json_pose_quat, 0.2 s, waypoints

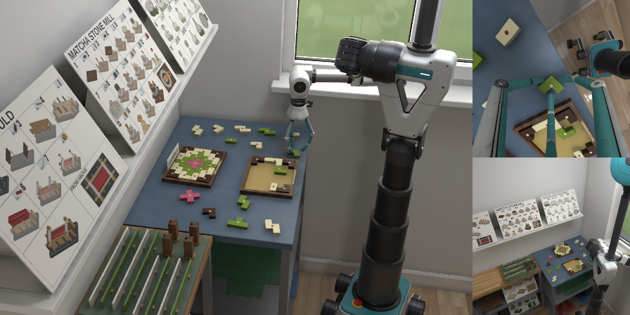R -118 -437 910, 0 0 -100, 70 72 0, 40, tips 0 -26 199, 23 13 200, -23 13 200. Base. Camera 1787 285 2198, -74 -39 -55, -46 89 0
{"arm": {"position": [-0.118, -0.437, 0.910], "rotation": [0.000, 0.376, 0.927, 0.002], "gripper": 0.040, "thumb": [0.000, -0.026, 0.199], "index": [0.023, 0.013, 0.200], "middle": [-0.023, 0.013, 0.200]}, "base": [0.000, 0.000, 0.000]}

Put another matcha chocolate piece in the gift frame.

{"arm": {"position": [-0.118, -0.436, 0.901], "index": [0.023, 0.013, 0.199]}}
